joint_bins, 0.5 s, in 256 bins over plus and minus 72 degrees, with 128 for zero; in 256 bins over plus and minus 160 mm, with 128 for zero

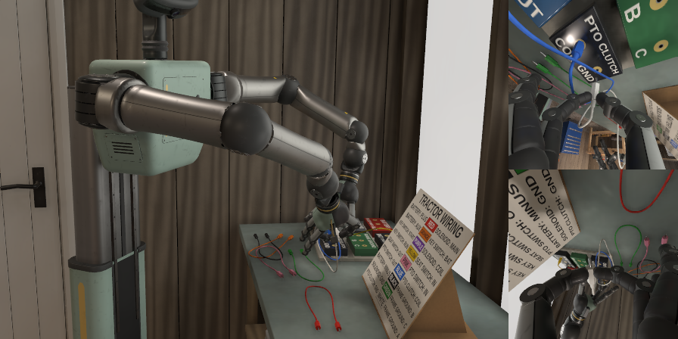R joints 86 9 -109 91 -31 1 -34, 486 198 148, 1 64 -77, -91 -32 -27, 5, tips 0 -15 129, 23 91 138, 0 8 131, -23 91 138. L joints 97 74 -124 89 -65 28 -86, 413 443 103, -14 -41 -90, 98 -19 -7, 4, tips 0 13 144, 23 -78 145, 0 -9 146, -23 -89 140. Torso joints 857. Base. Camera 846 -1203 606, -39 90 -19, 92 40 1

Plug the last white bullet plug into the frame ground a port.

128 128 128 128 128 128 128 0 128 128 128 128 128 128 128 128 128 128 128 128 123 128 128 126 136 130 127 0 128 128 128 128 128 128 128 128 128 128 128 128 128 128 128 128
